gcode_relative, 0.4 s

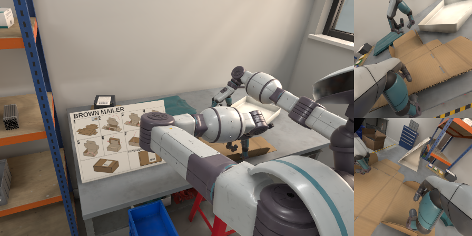R 935 -203 98, -7 0 -100, 6 100 0, 14, tips 25 34 133, 26 83 135, 9 54 92. L 645 -136 39, -14 -2 -99, -98 -11 15, 27, tips 24 -24 133, 25 -89 135, 9 -54 93. Base. Camera -126 542 800, 79 -35 -51, -38 -92 6

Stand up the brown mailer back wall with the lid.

T1 G91 G1 X0.0 Y0.0 Z0.0 A0.0 B0.0 C0.0 S13.9
T2 G91 G1 X0.8 Y0.1 Z27.3 A0.4 B-0.5 C-2.0 S25.4
